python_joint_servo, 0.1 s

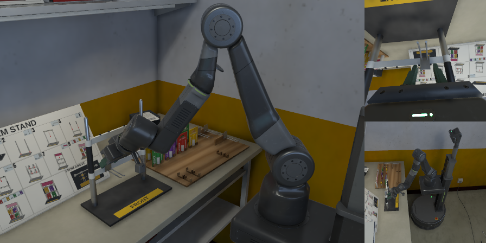R joints -36 37 109 -97 27 128, 563 248 154, 70 -4 -71, 6 100 0, 40. Torso joints 467. Base. Camera -225 886 708, 56 -73 -38, -79 -61 1
arm.servo_j([-0.621, 0.638, 1.909, -1.700, 0.466, 2.239])
arm.gripper.move(0.040)
torso.move(0.467)
base.move(0.000, 0.000, 0.000)

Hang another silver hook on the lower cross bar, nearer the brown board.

arm.servo_j([-0.663, 0.566, 1.942, -1.556, 0.484, 2.119])
